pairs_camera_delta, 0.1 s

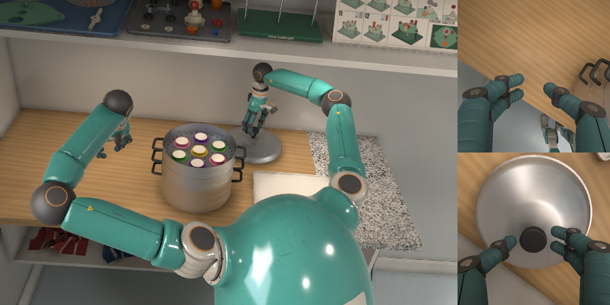R 98 -92 1785, -9 79 60, -65 42 -64, 46, tips 0 -32 146, 12 31 147, -12 30 147. L -342 -9 1362, -29 47 83, 86 -24 44, 26, tips 0 22 146, 12 -21 147, -12 -21 147. Base. Camera 1097, 10 -79 -61

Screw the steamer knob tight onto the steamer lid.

R: position x=+0 y=+0 z=+0 rotation rx=+2.6 ry=-20.8 rz=-16.2 thumb thumb_x=+0 thumb_y=+1 thumb_z=+0 index index_x=+0 index_y=+0 index_z=+0 middle middle_x=+0 middle_y=+1 middle_z=+0 | L: position x=+0 y=+0 z=+0 grip=+1 thumb thumb_x=+0 thumb_y=+0 thumb_z=+0 index index_x=+0 index_y=+0 index_z=+0 middle middle_x=+0 middle_y=+0 middle_z=+0 | base forward=+0 left=+0 turn_left=+0.0
